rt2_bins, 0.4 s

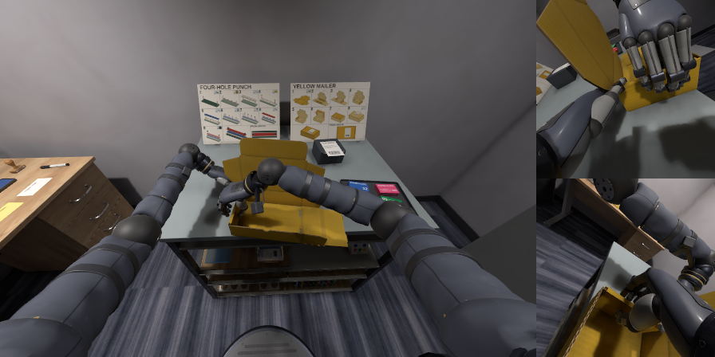R 479 99 917, 2 9 -100, 15 98 9, 25, tips 16 27 124, 21 66 125, 4 67 125, -13 67 122, -27 69 109. L 587 122 873, -27 -16 -95, 0 99 -17, 30, tips 56 -103 75, 27 -143 97, 5 -154 102, -17 -142 101, -40 -123 85. Base. Head -2 44. Camera 130 -3 1410, 72 -2 -69, -3 -100 0

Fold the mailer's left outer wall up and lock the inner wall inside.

0 114 121 155 132 126 104 189 128 128 128 128 128 128 128 128 128 128 128 128 128 128 128 128 128 128 128 128 128 172 127 128 128 128 128 128 128 128 128 128 128 128 128 128 128 128 128 128 128 128
